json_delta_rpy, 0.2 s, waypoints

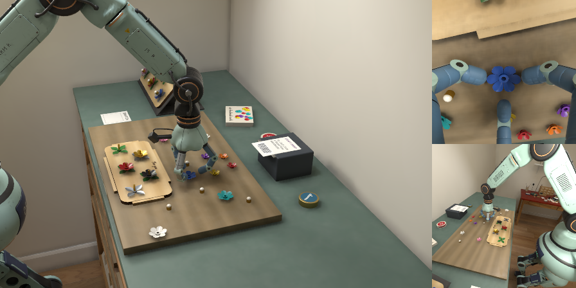R 492 -118 33, 0 1 -100, 67 74 1, 44, tips 0 -30 132, 26 15 133, -26 15 133. Base. Camera 172 -1209 761, 30 82 -49, 94 -33 1

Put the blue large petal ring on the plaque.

{"arm": {"position": {"x": 0.0, "y": 0.0, "z": -8.0}, "rotation": {"roll": 0.0, "pitch": -0.1, "yaw": -0.1}, "thumb": {"thumb_x": 0.0, "thumb_y": -0.1, "thumb_z": 0.0}, "index": {"index_x": -0.5, "index_y": 0.4, "index_z": -0.1}, "middle": {"middle_x": -0.1, "middle_y": 0.0, "middle_z": -0.1}}, "base": {"forward": 0.1, "left": 0.0, "turn_left": 0.0}}
